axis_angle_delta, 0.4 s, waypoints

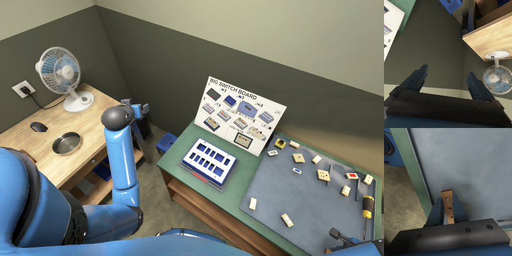R 218 -523 34, 0 0 -100, 93 -37 -1, 24. L 542 359 319, 75 23 -62, -29 96 0, 94. Base. Camera 102 15 854, 58 13 -80, 21 -98 0

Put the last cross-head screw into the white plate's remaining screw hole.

right position: 0.0 0.0 -0.4; rotation: 0.06 -0.75 0.66 0.8; gripper: 0.0
left position: 0.0 0.0 0.0
base: 0.0 0.0 0.0
